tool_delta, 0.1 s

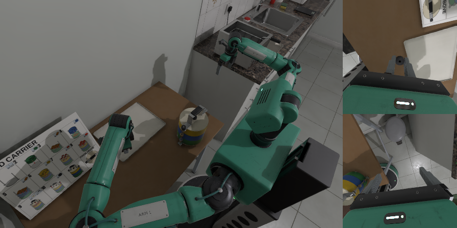R 403 783 1020, 0 100 0, 76 0 65, 110. L -152 860 464, -1 100 0, -39 0 92, 23. Base. Camera 1034, 6 78 63, 100 -8 0

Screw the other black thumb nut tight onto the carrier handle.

R500500501 L443510483500499464477 B500500500
